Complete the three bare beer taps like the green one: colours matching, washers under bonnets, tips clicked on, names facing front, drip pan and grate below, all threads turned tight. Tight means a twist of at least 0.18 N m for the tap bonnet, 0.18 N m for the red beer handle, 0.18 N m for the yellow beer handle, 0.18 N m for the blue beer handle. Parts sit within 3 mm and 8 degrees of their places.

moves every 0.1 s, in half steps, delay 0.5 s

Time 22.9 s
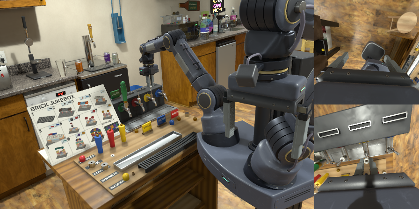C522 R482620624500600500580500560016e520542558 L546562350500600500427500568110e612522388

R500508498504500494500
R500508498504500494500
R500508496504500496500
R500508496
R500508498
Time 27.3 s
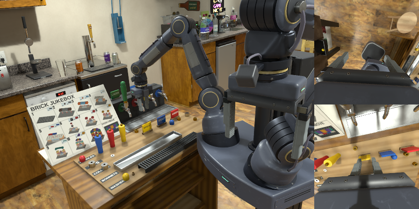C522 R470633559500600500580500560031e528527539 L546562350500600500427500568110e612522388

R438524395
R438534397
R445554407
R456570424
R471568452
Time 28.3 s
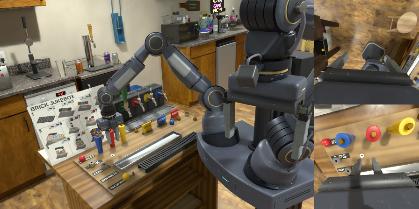C522 R437651505501600500580499560031e495544522 L546562350500600500427500568110e612522388

hold
hold
R502498502
hold
hold
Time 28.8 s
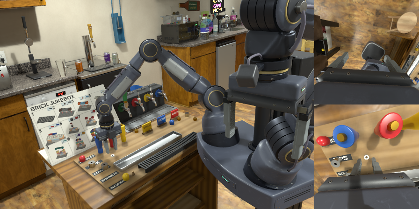C522 R436656504500600500580500560031e493546521 L546562350500600500427500568110e612522388

hold
R502516502
R500530502
R500532502
R502524500
R504512500
R502504500
hold
R500498500500500500479
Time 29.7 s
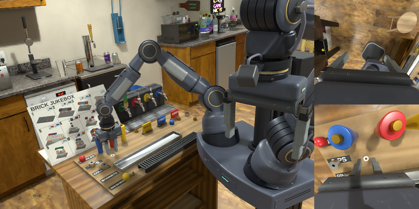C522 R436660504500600500580500560031e491547521 L546562350500600500427500568110e612522388

hold
R502498500
hold
hold
hold
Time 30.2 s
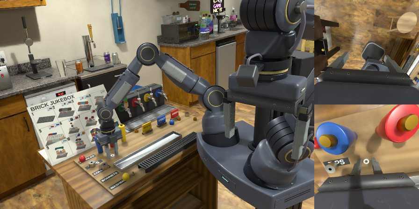C522 R436663504500600500580500560031e490549521 L546562350500600500427500568110e612522388

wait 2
R502470502
R504438506
R511408519e548454525
R520394541
R534400568
R545418590
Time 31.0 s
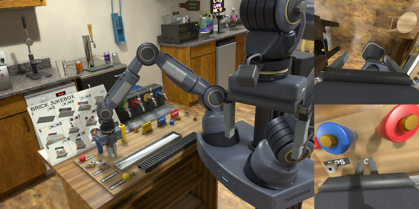C522 R436663504500600500580500560015e491548521 L546562350500600500427500568110e612522388

R552444605
R554462613
R555474615
R557480617
R557484615
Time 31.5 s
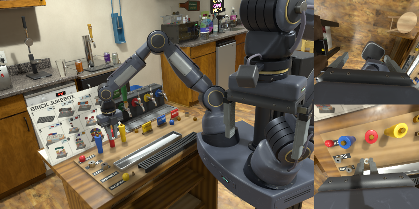C522 R441638515500600500580500560015e507535530 L546562350500600500427500568110e612522388

R559484619
R557482617
R557482619
R557482617
R559482619
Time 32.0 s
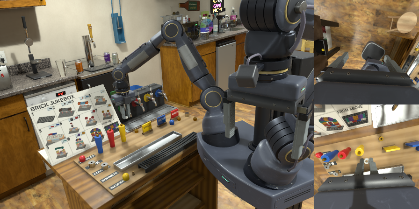C522 R456630546500600500580500560015e523529538 L546562350500600500427500568110e612522388

R557482617
R557484615
R557484617
R557482617
R557484617
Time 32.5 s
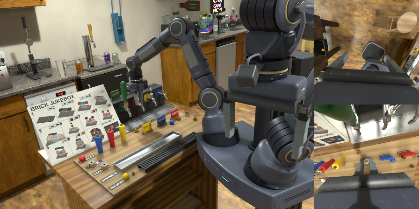C522 R471625578500600500580500560015e529528542 L546562350500600500427500568110e612522388

R557484617
R557486615
R552488607
R543492588
R532498562
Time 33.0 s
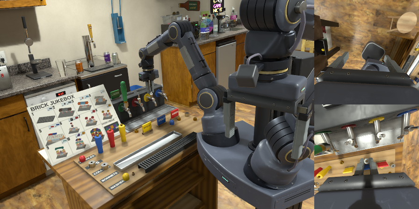C522 R484621606500600500580500560015e527532549 L546562350500600500427500568110e612522388

R522500541
R513504523
hold
R502500502
hold
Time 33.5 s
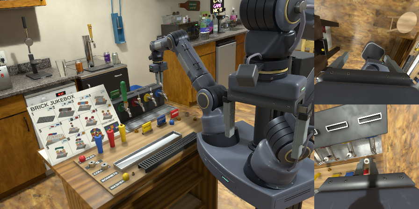C522 R498618635500600499580500560015e525545563 L546562350500600500427500568110e612522388

R502498498
hold
R500500498
R500502496
R500504496
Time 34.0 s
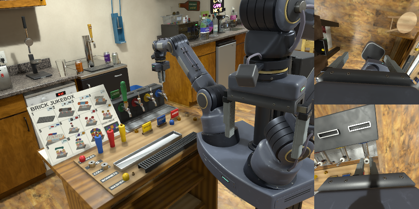C522 R501619642500600500580500560015e525549568 L546562350500600500427500568110e612522388

R502506498
R502508500
R502508498
R500508498502500498500
R500508498504500494500
R500508498506500494500
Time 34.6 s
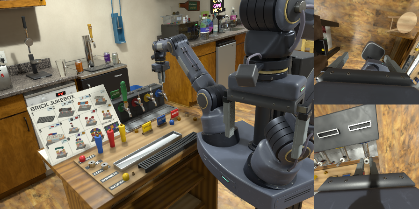C522 R500620641500600500580500560015e525549568 L546562350500600500427500568110e612522388

R500508498506500494500
R500508498504500496500
R500510498502500498500
R500510498
R500508498
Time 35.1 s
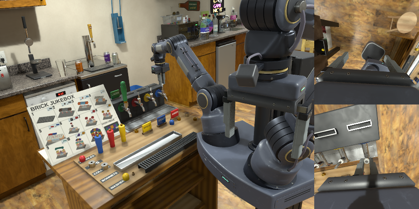C522 R500623641504600502580496560015e524549567 L546562350500600500427500568110e612522388

R500508498498500502500
R502510498496500506500
R502510500494500508500
R502508500494500508500
R502510500496500506500
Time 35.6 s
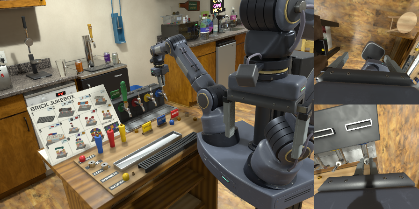C522 R500626641506600505580492559015e523549567 L546562350500600500427500568110e612522388

R502510500
R502510498
R502510498
R502510498
R502508500
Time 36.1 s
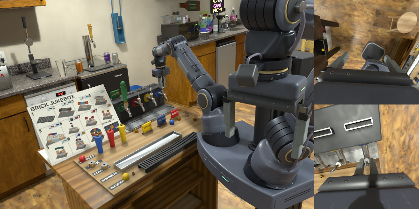C522 R500629641500600500580500560015e524551569 L546562350500600500427500568110e612522388

R502506500
hold
hold
R502502498498500500515
hold
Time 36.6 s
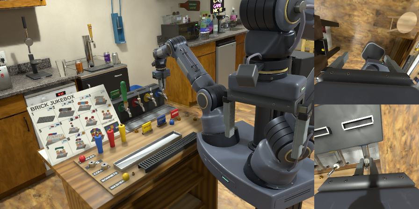C522 R500632641500600500580500560015e524552569 L546562350500600500427500568110e612522388

R502502500500500500500
hold
hold
R502498498
hold
hold
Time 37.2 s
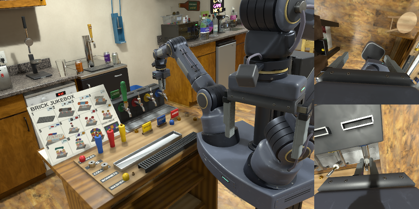C522 R500632641500600500580500560015e524552570 L546562350500600500427500568110e612522388

hold
hold
hold
hold
R502498498
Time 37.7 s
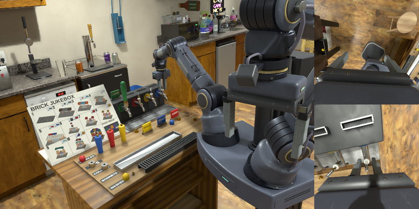C522 R500632641500600500580500560030e524552570 L546562350500600500427500568110e612522388

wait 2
R504466496500492500500
R509436489500484500500
R528416470500474500500
R547422445500466500500
R561450416500460500500
R562490390500458500537
R545518373500458500500
R521530369498458500500
R505536370498458498500
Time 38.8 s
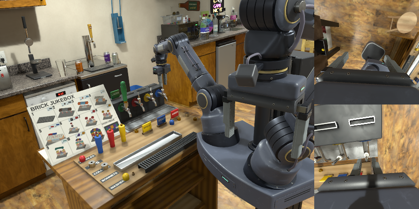C522 R503622638500600500573500568030e527546566 L546562350500600500427500568110e612522388

R495540370500458498500
R490542366500458500500
R492540366498458500500
R493540368498458500500
R491540368498458500500
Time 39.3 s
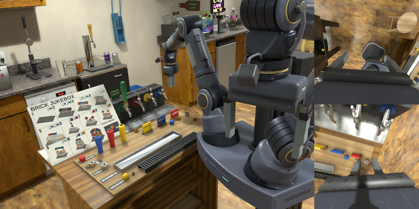C522 R515619610499600501542500591040e539526544 L546562350500600500427500568110e612522388

R491540370498460500500e521494475
R491540368498458500500
R491540368500458498500
R489540372500460500500
R491542372498460500500
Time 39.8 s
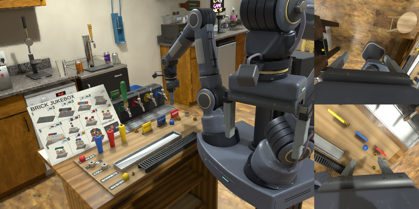C522 R513631571500600501500499600067e552518528 L546562350500600500427500568110e612522388

R491542372498460500500
R491544370498458500500
R489544378498462500500
R491540406498472500500
R492534434498480500500
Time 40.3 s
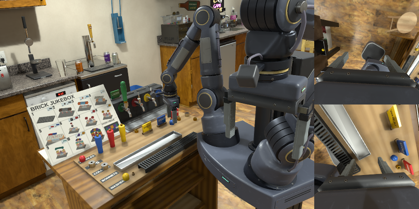C522 R510642536500600501462499593067e552519529 L546562350500600500427500568110e612522388

R498520468498490500500
R499506490
hold
hold
hold
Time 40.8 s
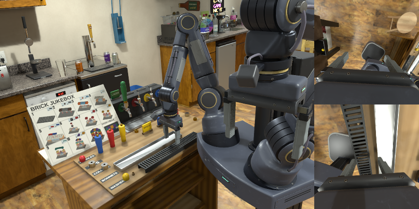C522 R508653506500600501434499575067e526529541 L546562350500600500427500568110e612522388

hold
R502500502
R502500504
hold
R500500502
hold
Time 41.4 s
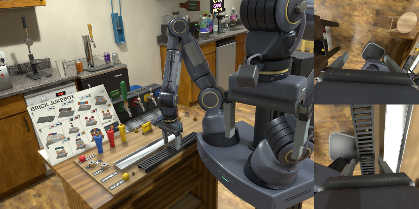C522 R507655504500600500432500573067e524530541 L546562350500600500427500568110e612522388

hold
R502514500
R502528500500498500474
R502522500
hold
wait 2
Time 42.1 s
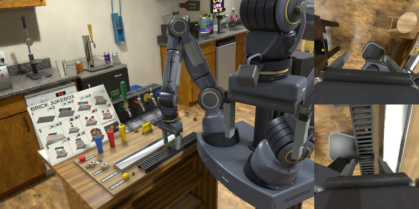C522 R507655504500600500432500573067e522530541 L546562350500600500427500568110e612522388

hold
hold
hold
R500468502
R498438502
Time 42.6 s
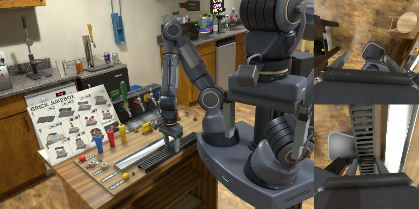C522 R508659504500600500431500573053e518533542 L546562350500600500427500568110e612522388

R486426505
R468432508500502500500
R433466514
R405508521
R403532523e416548539
R421536520
R451530515
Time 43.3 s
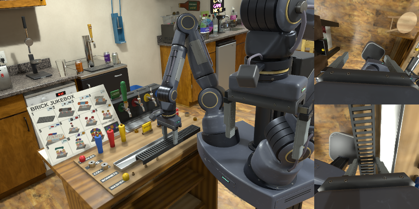C522 R504645505500600500432500573053e537524538 L546562350500600500427500568110e612522388

R476520505
R492510502
R500502500
hold
hold
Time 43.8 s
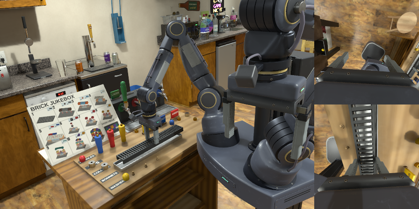C522 R483651510501600500432500573053e520534545 L546562350500600500427500568110e612522388

hold
hold
hold
R502496500
hold
R502498500
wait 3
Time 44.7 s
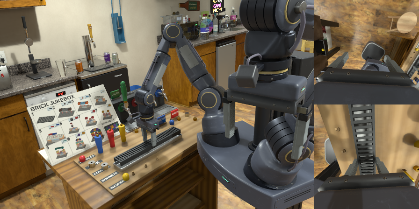C522 R481653510500600500432500573053e518535546 L546562350500600500427500568110e612522388

R500500500
R500504498
R500506498
R502508500
R502508502
R502508500
R502508500
R502508500
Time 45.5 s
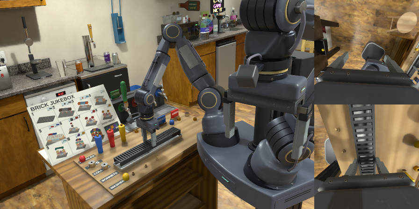C522 R481653510500600500432500573053e518535546 L546562350500600500427500568110e612522388

R502508500
R502508502
R502508502
R502506500
hold
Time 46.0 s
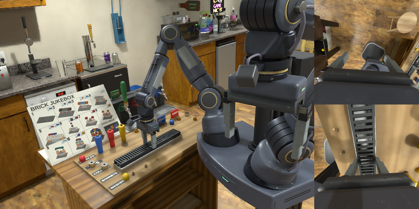C522 R481656509500600500432500573053e515537546 L546562350500600500427500568110e612522388

hold
R502500500500500500527
hold
hold
hold
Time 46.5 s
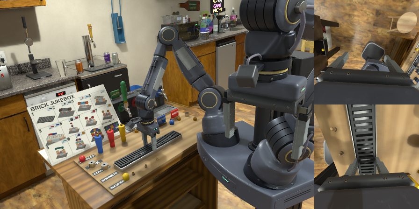C522 R481658509500600500432500573053e513538546 L546562350500600500427500568110e612522388

hold
hold
hold
hold
R511510509
R519518517500500502473
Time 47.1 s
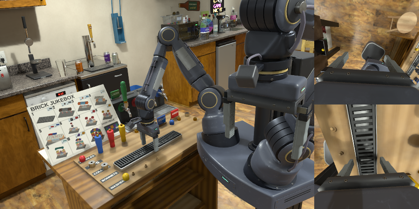C522 R481658509500600500432500573080e513538546 L546562350500600500427500568110e612522388

R515514513
R506504504
hold
hold
hold
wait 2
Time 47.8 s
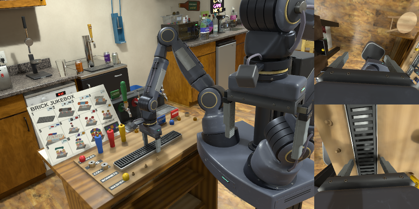C522 R484661512499600500432500573071e513539546 L546562350500600500427500568110e612522388

R504472506
R507446516
R519434549
R531432586
R540446610
R541464618
R541474622
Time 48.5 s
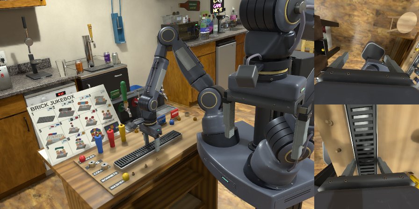C522 R484659512500600500432500573064e515537546 L546562350500600500427500568110e612522388

R543476626
R543480624
R541480626
R533482624
R525484625
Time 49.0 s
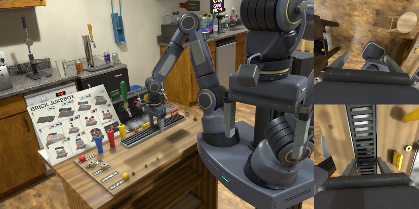C522 R493645538499600500432500573064e542523539 L546562350500600500427500568110e612522388

R506490610
R487496597e487528555
R467502582
R452506575
R445512563
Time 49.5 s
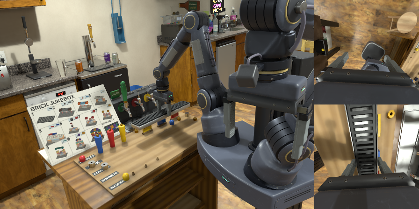C522 R502640571499600500432500573064e543523540 L546562350500600500427500568110e612522388

R447520557
R466534534
R483550517
R492556506
R492552506
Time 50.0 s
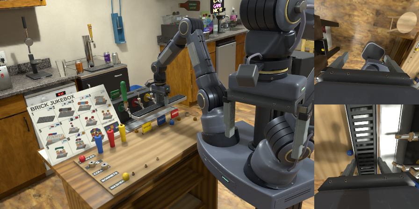C522 R497640593500600500432500573064e539530552 L546562350500600500427500568110e612522388

R487540513
R481526521
R477516525
R477510525
R479504521
